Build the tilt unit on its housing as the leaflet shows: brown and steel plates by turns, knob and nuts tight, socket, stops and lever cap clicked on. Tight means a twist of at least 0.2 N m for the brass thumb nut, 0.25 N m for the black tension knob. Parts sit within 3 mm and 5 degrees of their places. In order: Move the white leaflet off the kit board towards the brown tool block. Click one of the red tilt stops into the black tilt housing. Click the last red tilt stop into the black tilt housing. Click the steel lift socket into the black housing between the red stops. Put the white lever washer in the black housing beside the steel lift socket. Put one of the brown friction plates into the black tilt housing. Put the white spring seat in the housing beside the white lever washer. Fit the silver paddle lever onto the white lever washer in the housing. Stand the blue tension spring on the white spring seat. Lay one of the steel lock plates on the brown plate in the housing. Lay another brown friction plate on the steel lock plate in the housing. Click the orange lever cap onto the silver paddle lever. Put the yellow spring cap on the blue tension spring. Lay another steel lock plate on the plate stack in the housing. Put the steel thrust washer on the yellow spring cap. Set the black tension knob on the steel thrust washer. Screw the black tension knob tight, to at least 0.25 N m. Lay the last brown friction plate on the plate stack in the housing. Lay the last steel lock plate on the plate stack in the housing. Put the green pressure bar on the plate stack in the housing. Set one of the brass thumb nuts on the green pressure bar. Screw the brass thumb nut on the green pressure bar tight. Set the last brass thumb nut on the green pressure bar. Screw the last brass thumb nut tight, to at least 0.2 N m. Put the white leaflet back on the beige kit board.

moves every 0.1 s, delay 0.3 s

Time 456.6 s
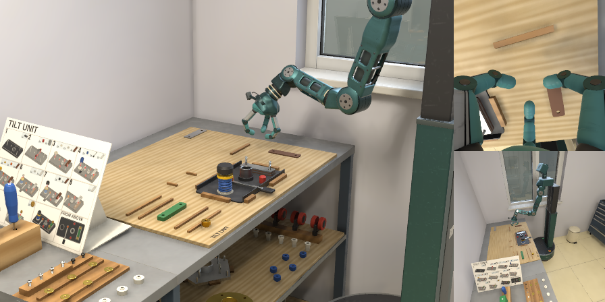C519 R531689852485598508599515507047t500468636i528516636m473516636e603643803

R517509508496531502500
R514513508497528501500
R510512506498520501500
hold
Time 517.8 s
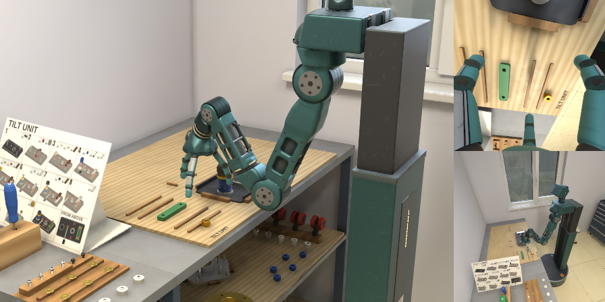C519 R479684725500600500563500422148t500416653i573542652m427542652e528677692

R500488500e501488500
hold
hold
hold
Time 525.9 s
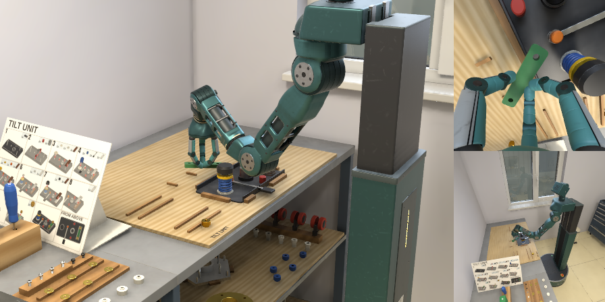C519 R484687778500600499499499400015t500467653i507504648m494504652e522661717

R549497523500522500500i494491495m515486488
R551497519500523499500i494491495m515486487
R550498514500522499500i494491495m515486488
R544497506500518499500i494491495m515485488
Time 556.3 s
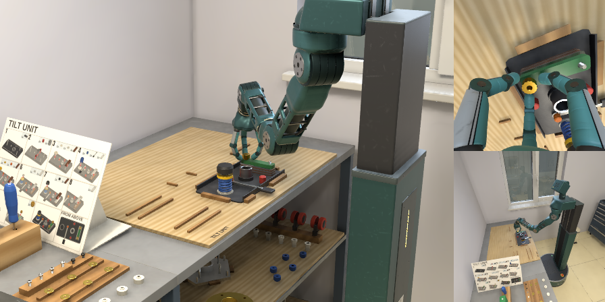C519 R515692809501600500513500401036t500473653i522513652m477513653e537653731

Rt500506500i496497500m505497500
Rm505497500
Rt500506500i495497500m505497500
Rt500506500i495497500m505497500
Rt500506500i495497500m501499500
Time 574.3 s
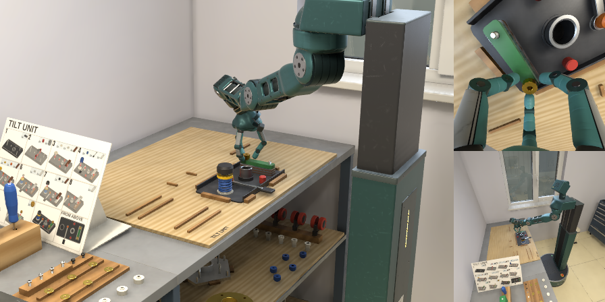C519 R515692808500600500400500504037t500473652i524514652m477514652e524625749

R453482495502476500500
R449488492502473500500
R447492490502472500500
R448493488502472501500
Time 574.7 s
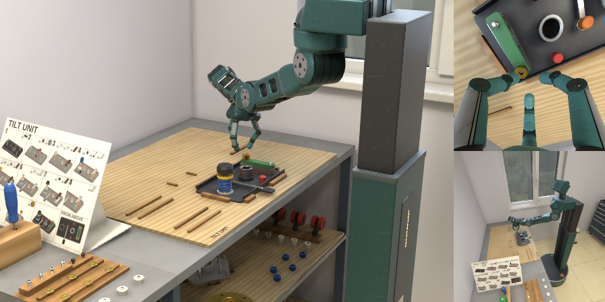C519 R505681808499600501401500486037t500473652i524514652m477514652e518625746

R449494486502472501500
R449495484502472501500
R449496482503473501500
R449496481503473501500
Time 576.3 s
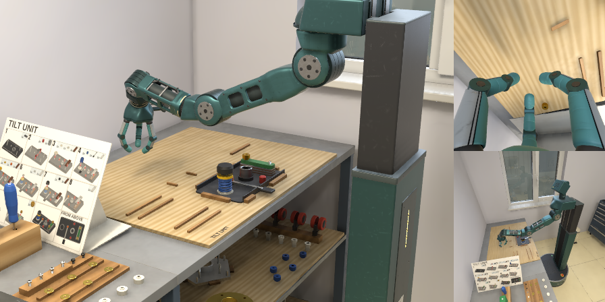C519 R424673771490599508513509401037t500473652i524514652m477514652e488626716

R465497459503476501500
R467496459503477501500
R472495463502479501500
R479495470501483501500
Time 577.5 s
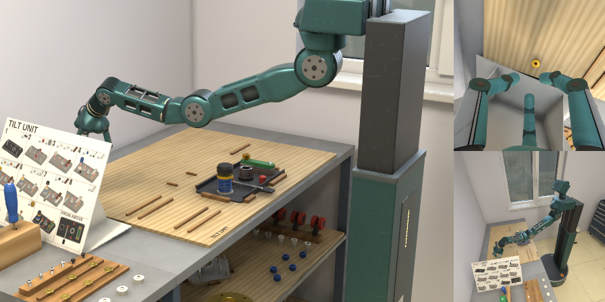C519 R397670740484598507570516430037t500473652i524514652m477514652e481623703

hold
hold
R500502500
R500508500e500507501
R500517500e500516501
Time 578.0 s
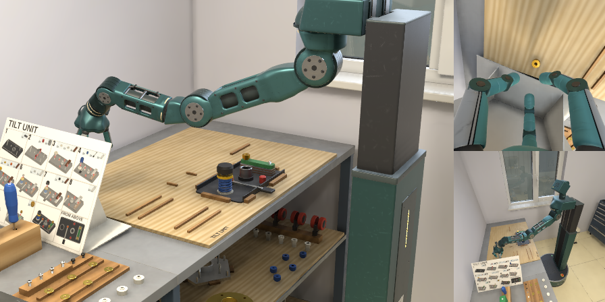C519 R397670740484598507569516430037t500473652i524514652m477514652e481622703

R500524500e500522500
R500527500e500523500
R500524500e500522500
R501522500e500522500
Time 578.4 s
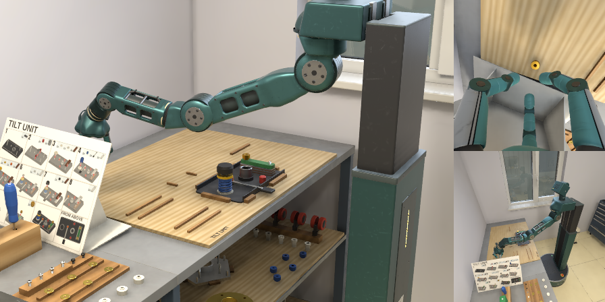C519 R397678740484598507569516430037t500473652i524514652m477514652e481628703

R500519500e500520501
R500519500e500520501
R500515500e499520501
Re500513501
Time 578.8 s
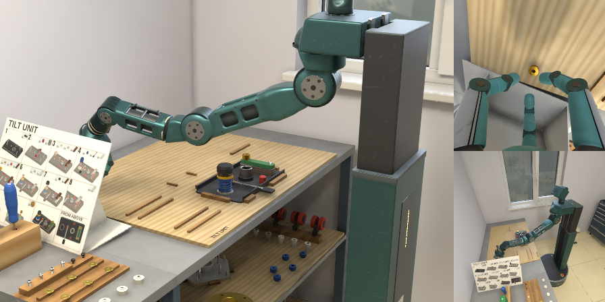C519 R397687740484598507569516430037t500473652i524514652m477514652e481637703

R500501500
hold
hold
hold
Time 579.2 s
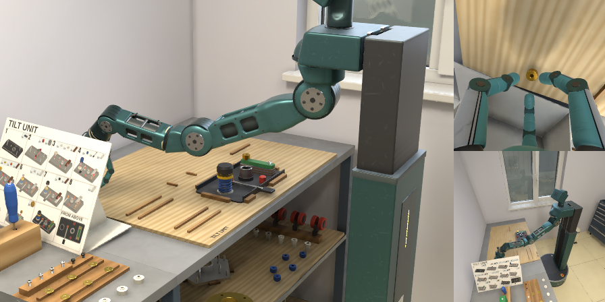C519 R397690740484598507570516430037t500473652i524514652m477514652e481642703

R499511499499499500500
R499521498
R499524499
R499520500
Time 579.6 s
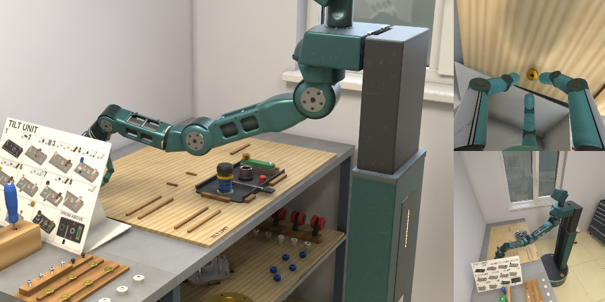C519 R396691740484598506570516430037t500473652i524514652m477514652e481642704

R500515500
R500511500
R500507500
hold
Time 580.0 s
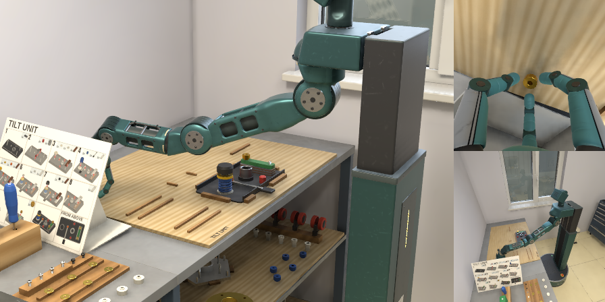C519 R396700740484599506570516430037t500473652i524514652m477514652e480642704

hold
Rt500502500i498499500m501499500
Rt500505500i496498500m503498500
hold
Rt500505500i496498500m503498500
Rt500505500i496498500m503498500
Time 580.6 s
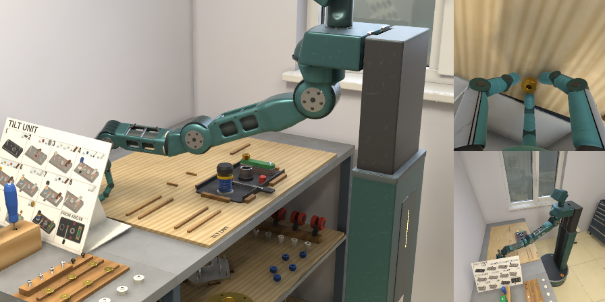C519 R396702740484599506570516430034t500475652i522513652m478513652e480641704

Rt500504500i496498500m503498500
Rt500499500i496498500m503498500
Ri496498500m503498500
Rt500506498i494496497m505497498
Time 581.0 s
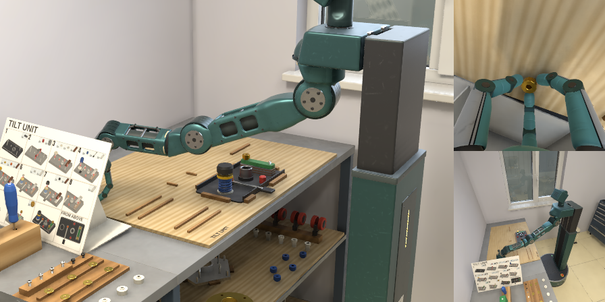C519 R396702740484599506570516430025t500480652i518510652m481511652e480641704

Rt500518492i481489488m519489489
Rt500527486i470482477m530483478
Rt500527483i466481473m533481474
hold
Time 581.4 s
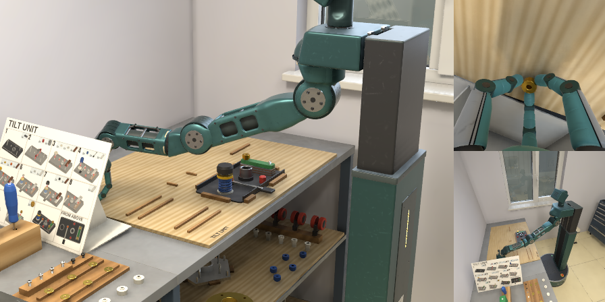C519 R396702740484599506570516430021t500482652i516509652m483510652e480641704

Rt500526484i466481473m531482476
hold
Rm531483476
hold
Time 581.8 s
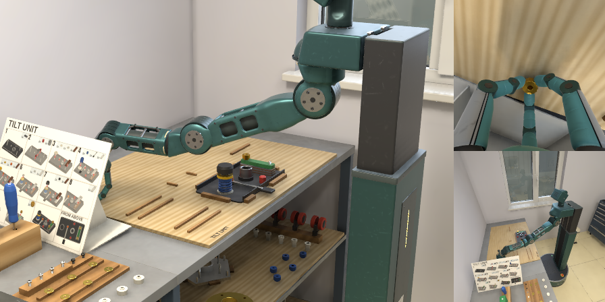C519 R396702740484599506570516430018t500484651i516509652m485509651e480641704

hold
R500497500i466481472m532483476
R500492500i466481472m532483476e500493500
R501486500i466481472m532483476e500485500
R501480500i466481472m532484476e500479500
R501477500i466481472m532484476e500478500
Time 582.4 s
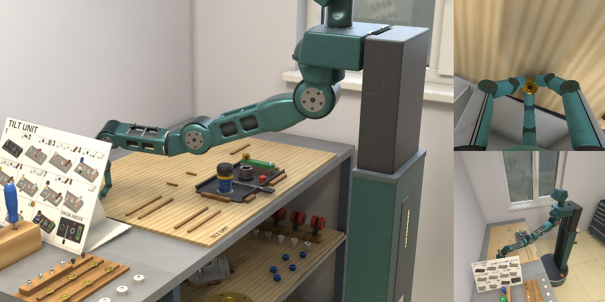C519 R396701740484599506570516430018t500484651i516509652m485509651e480641704

R500472500i465481472m532484476e500479500
R500473500i465481473m532484477e500479500
R500475500i465482472m532484477e500478500
R500477500i465482472m532484477e500477500
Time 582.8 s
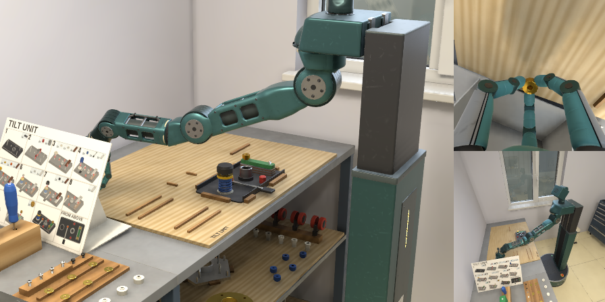C519 R396691740484599506570516430018t500484651i516509652m485509651e481632704

R500477500i465482472m532485477e500478500
R500478500i465482472m532485477e500479500
R500480500i465482472m532485477e500479500
R500479500i465482472m532485477e500479500
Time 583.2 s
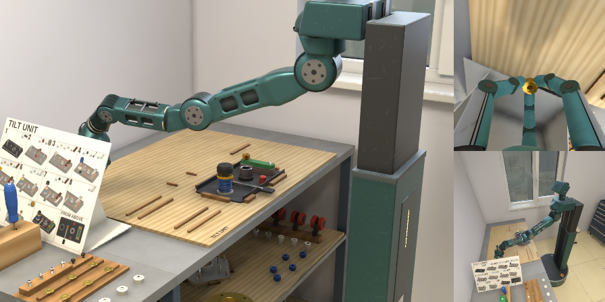C519 R396679740484599506570516430018t500484651i516509652m485509651e481622704

R500479500i465482472m532485477e500479500
R500479500i465482472m533485477e500479500
R501479500i465482472m533486477e500480500
R500479500i465482472m533486477e500479500
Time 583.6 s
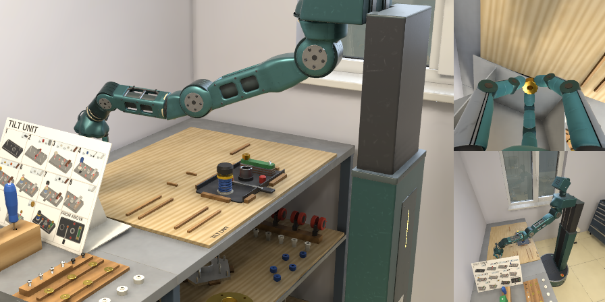C519 R396671740484599506570516430018t500484651i516509652m485509651e481614704

R500481500i465482472m533486477e500479500
R500480500i465482472m533486477e500479500
R500478500i465482472m533486477e500479500
R500479500i465482472m533486477e500479500
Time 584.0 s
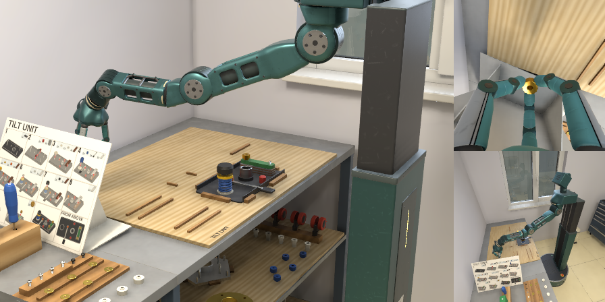C519 R396663740484599506570516430018t500484651i516509652m485509651e480605704

R500481500i464482471m533486477e500480500
R501484500i464482471m533486477e500480500
R500489500i464482471m533487477e500482500
R500495500i464482471m533487477e500490500
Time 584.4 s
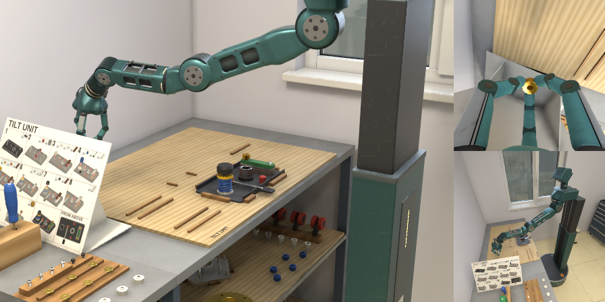C519 R396655740484599506570516430018t500484651i516509652m485509651e480596704

Ri464482471m533487477
Rt500525485i464482471m533487477
Ri464482471m533487477
Ri464482471m533487477
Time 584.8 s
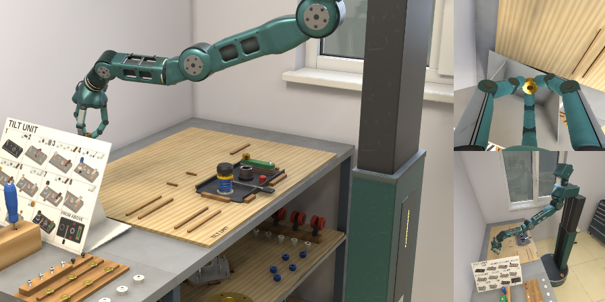C519 R396652740484599506570516430018t500484651i515509652m485509651e480591704

R501500501i464482471m533487477
R508507509500502500500i464483471m533487477
R517514520500504499500i464483471m533487477
R526516531499506499500i464483471m533487477
R533513539499508499500i464483471m533487477
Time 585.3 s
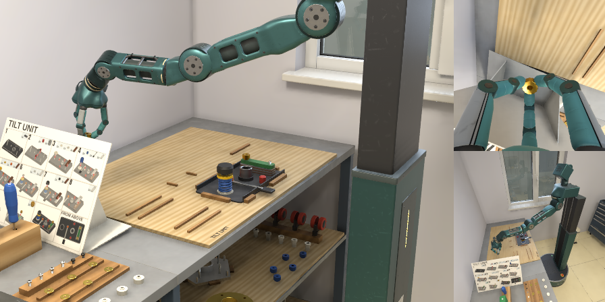C519 R397653741484598506569516430018t500484651i515509652m485509651e481593704

R538511541500509499500i464483471m533487477
R540508540500509499500t501524485i464483471m533488477
R541507538499509499500i464483471m533488477
R542507536499509499500i464483470m533488477
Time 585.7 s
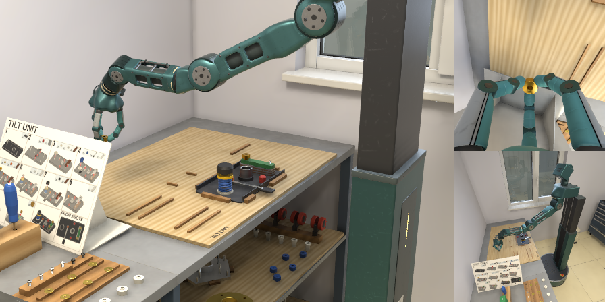C519 R410659756486599507562514423018t500484651i515509652m485509651e489602710

R544506534500509498500i464483471m533488478
R546506534500509498500i464483472m534488478
R546505532499509499500i465483472m534488477
R547506529499509499500i464483472m534488478
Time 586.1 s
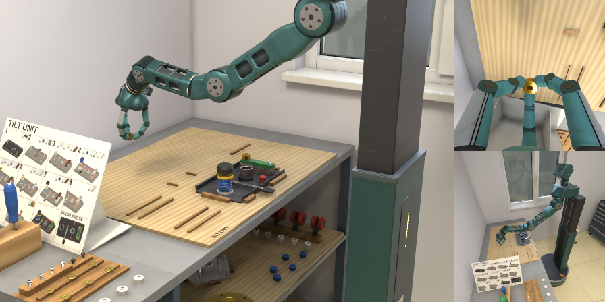C519 R431662773489599508550512414018t500484651i515509652m484509651e499611716

R549506527499509498500i464483471m534488477
R550505525499510498500t501524486i464483472m534488478
R551505524500510499500t501524486i464484472m534488478
R552506522500510499500t501524486i464484472m534488478
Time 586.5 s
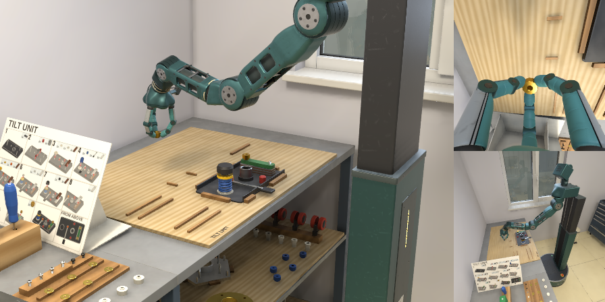C519 R451665786491599508538510408018t500484651i515509652m484509651e509617720

R553506519499510499500i464483471m534488477
R553506516498510498500t501524486i464483471m534488477
R554507514499510498500i464484471m534488477
R555507512499510499500t501524486i464484472m534488477
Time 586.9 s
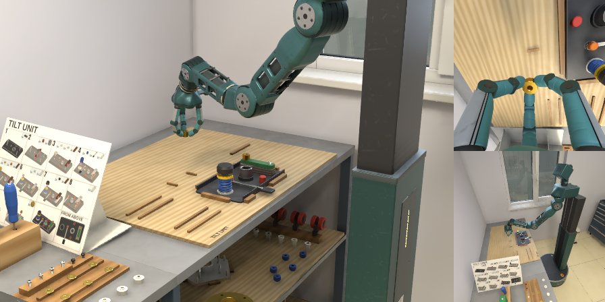C519 R473667795493599508524509403018t500484651i515509652m484509651e520623722

R555508509499510499500t501524486i464484472m534489478
R555508507499510499500t501524486i464484471m534489477
R555510504499511499500t501524486i464484471m534489477
R555511502498511499500t501524486i464484471m534489477
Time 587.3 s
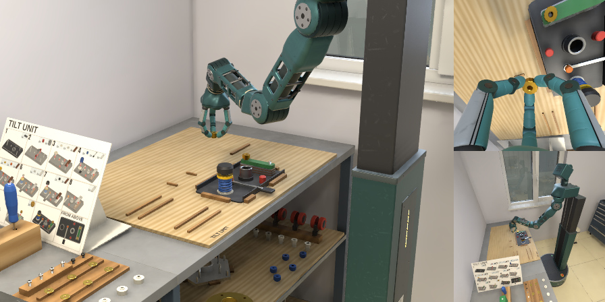C519 R496670799496600507510507401018t500484651i515509652m484509651e530627721

R554514499498511499500t501524486i464484471m534489477
R552517497499510499500t501523486i464484471m534489477
R543523495499508499500t501523486i464484471m534489477
R531525496499506499500t501523486i464484471m534489477
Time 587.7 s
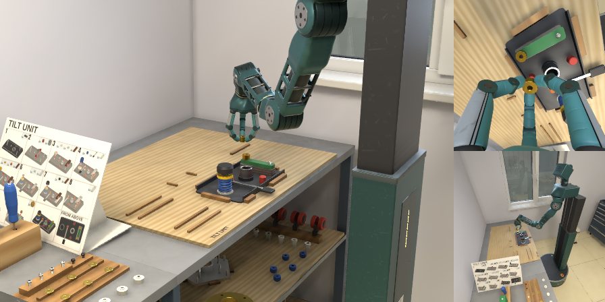C519 R517675800497600505496505400018t500484651i515509652m484509651e540632719

R516518497t501523486i464484471m534489477
R505507499500501499500t501523486i463484471m534489477
Rt501523486i463484471m534489477
Rt501523486i464484471m534489477
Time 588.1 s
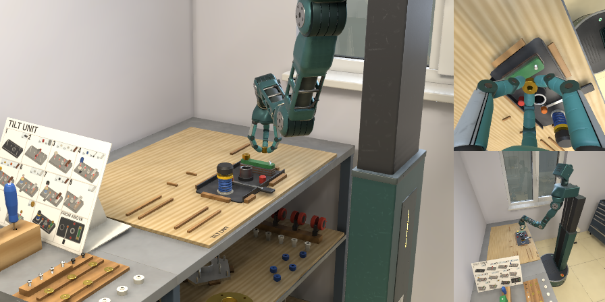C519 R531684798498600504487503401018t500484651i515509652m484509651e546634715

Rt501523486i464484471m534489477
Ri463484471m534489478
R502502499501500499500t501523487i463484471m534490478
R505507497504500497500t501523487i463484471m534490478
R507511496505500496500t501523487i463484471m534490478
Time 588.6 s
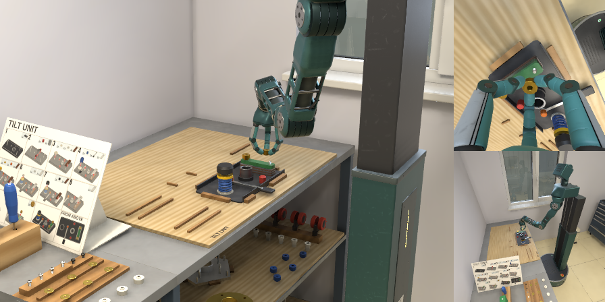C519 R531684798499600504487504401018t500484651i515509652m484509651e546634715

R506510497504500497500t501523487i463484471m535490478
R504508498502500498500t501523487i463484471m535490478
R501506500t501523487i463484471m535490478
R500506500t501523487i463484471m535490478
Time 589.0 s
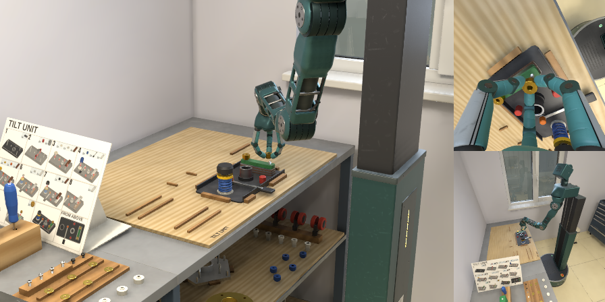C519 R533688797503600509487509401018t500484651i515509652m484509651e546636711

R500505500t501523487i463484471m535490478
R500504500t501523487i463484471m535490478
Rt501523487i463484471m535490478
Rt501523487i464484472m534490478
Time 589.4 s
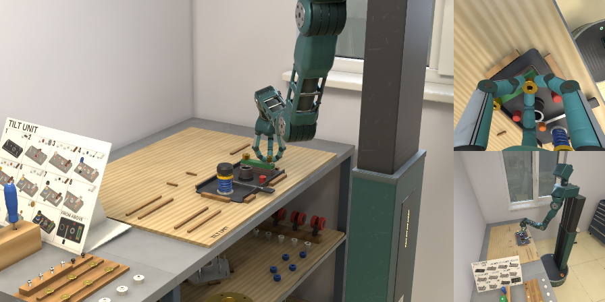C519 R534691797504599510487510401018t500484651i515509652m485509651e546636710

Rt501523487i463484470m534490478
Rt501523487i463484470m534491478
R500501499500509501500t501523487i463484471m534491478
R500501499499528503500t501523487i463484471m534491478
R500501500498544504500t501523487i463484470m534491478
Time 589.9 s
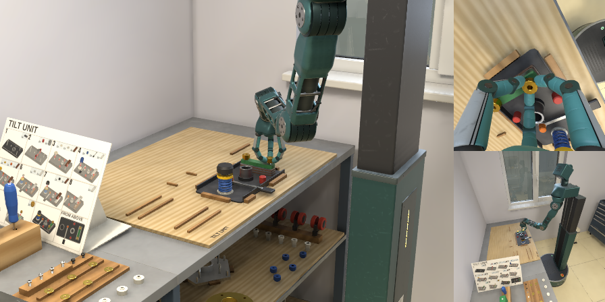C519 R534691797504599510487510401018t500484651i515509652m485509651e546636710

R499501500498550505500t501523487i463484470m534491478
R499501500498551504500t501523487i463484471m535491478
R499501500497551504500t501523487i464485471m535491478
R499501500497551503500t501522487i464485472m535491478
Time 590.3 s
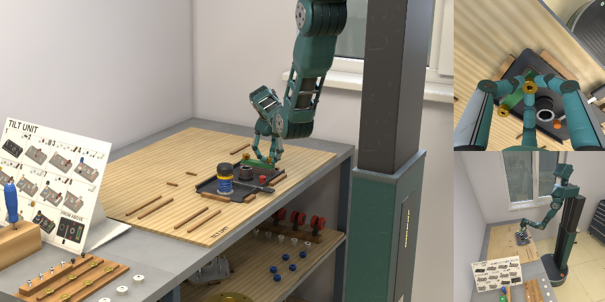C519 R534691797502600507438507422018t500484651i515509652m485509651e542633717

R499501500496551502500t501522487i463484471m535491478
R499500500497542502500t501522487i463485471m535491478
R499500500498523501500t501522487i463485471m535491478
Rt501522488i463485472m535491478
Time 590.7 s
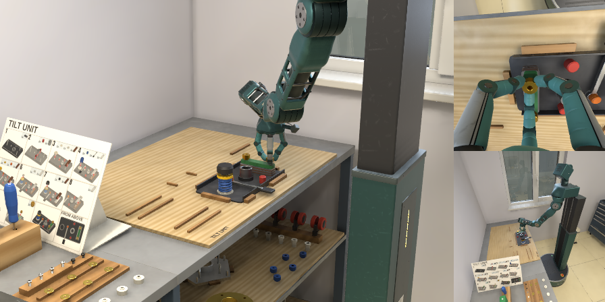C519 R534691797501600503403502474018t500484651i515509651m485509651e537622732

Rt501522488i464485472m535491478
Rt501522488i463485471m535491478
Rt501513494i477490487m521493490
Rt500501499i497499499m502499499
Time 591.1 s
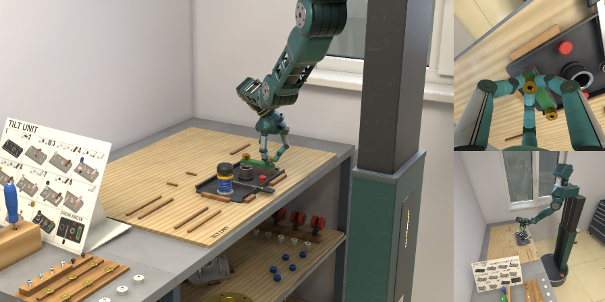C519 R534691797501600500400501503018t500484651i515509652m485509651e536618737

Rt500499500i501500500m499500500
R499501500500499501500t500499500m499501500
R499501500500491501500t500499499i501501499m499501499
R499501500500476500500t500498499i502501499m498501499
R499500500500463500500t500495500i505503500m495503500
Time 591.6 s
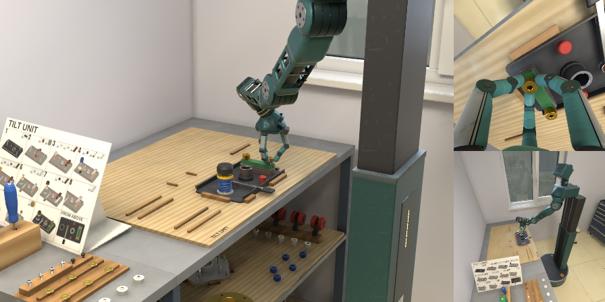C519 R534691797500600500400500502023t500481652i517510652m482510652e536618736

R500500499500458500500t500494501m496502501
R501500499500457500500
R501500499500457500500t500498501m499501501
R501500500501457500500
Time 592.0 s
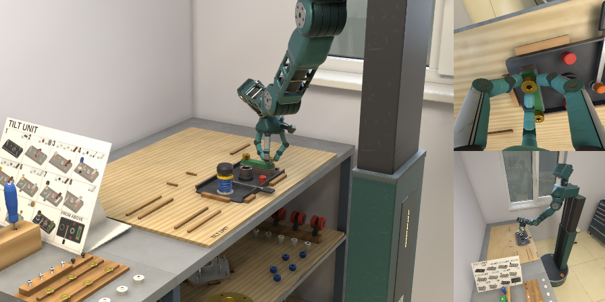C519 R533691797500600500409500458032t500476651i521512652m479512651e539626728

R501500500501457500500
R500500500500457500500
R501500499500457500500
R501500500501465500500
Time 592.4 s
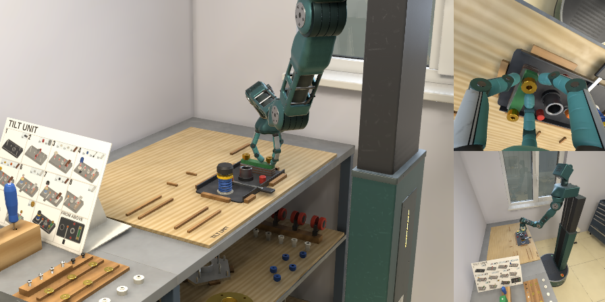C519 R534691797500600500458500409035t500474652i522513652m478513652e543632718

R501500501501481500500
R500500500
hold
hold
